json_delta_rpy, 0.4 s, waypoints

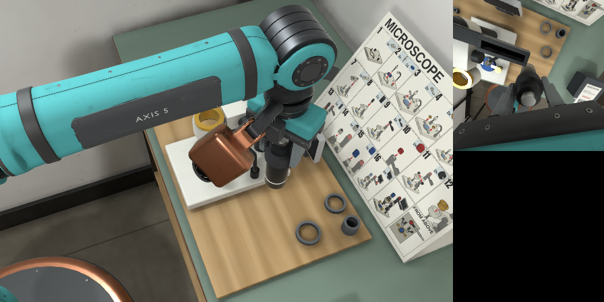R 633 126 254, 1 0 -100, 71 -70 1, 49. Camera 488 -284 864, 8 57 -82, 99 -14 -1

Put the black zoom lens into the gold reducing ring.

{"arm": {"position": {"x": -91.6, "y": 119.1, "z": 46.6}, "rotation": {"roll": 0.4, "pitch": 0.3, "yaw": 2.5}, "grip": 0.36}}
